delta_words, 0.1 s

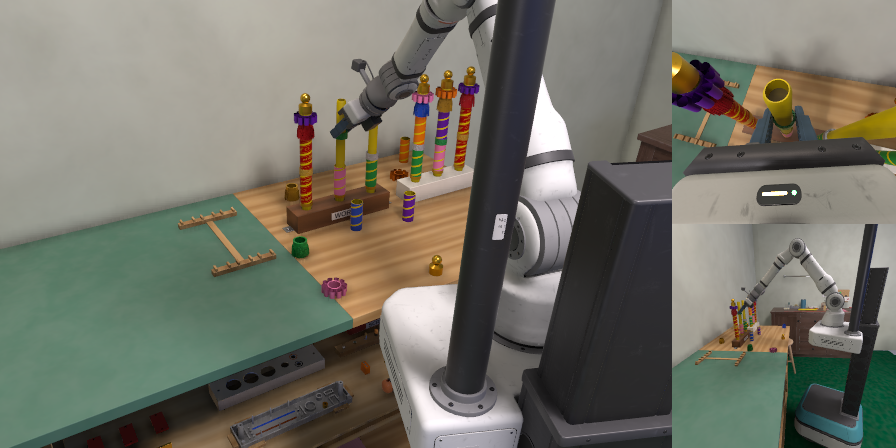R 20 533 1362, -52 71 48, 67 0 74, 30. Base. Camera 1547, 1 50 86, 100 -1 0

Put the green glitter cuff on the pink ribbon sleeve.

R down 47 near 1 tipaway 0 close 6
